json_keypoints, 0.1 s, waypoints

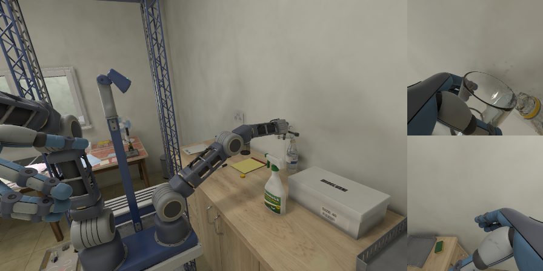R 627 -40 1456, 1 89 -45, 96 -13 -23, 81, tips 13 -10 103, 18 89 104, 3 90 105, -11 90 102. L 70 935 1160, -38 45 -81, 45 -67 -59, 70, tips 12 2 105, 18 -82 106, 3 -79 106, -10 -79 103. Camera 882 20 1540, -87 39 -30, 43 90 -9
{"right": {"points": [626.0, -147.1, 1510.1, 578.6, -33.7, 1467.3, 675.6, -46.7, 1443.8], "thumb": [12.5, -10.3, 103.3], "index": [17.8, 89.0, 104.3], "middle": [3.3, 89.6, 105.3], "ring": [-10.6, 89.9, 102.2]}, "left": {"points": [115.8, 881.2, 1256.9, 90.5, 905.1, 1133.6, 50.1, 965.5, 1186.3], "thumb": [12.0, 2.1, 105.0], "index": [17.9, -81.8, 106.1], "middle": [3.3, -78.9, 105.9], "ring": [-10.4, -78.6, 102.6]}}

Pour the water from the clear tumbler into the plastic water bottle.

{"right": {"points": [625.7, -147.3, 1510.1, 578.4, -33.9, 1467.4, 675.3, -46.9, 1444.0]}, "left": {"points": [109.7, 877.9, 1256.9, 86.3, 909.2, 1137.4, 50.7, 958.7, 1180.8], "thumb": [11.7, -34.9, 103.0], "index": [18.1, -65.8, 108.0], "middle": [3.4, -67.9, 105.3], "ring": [-10.1, -72.1, 102.8]}}
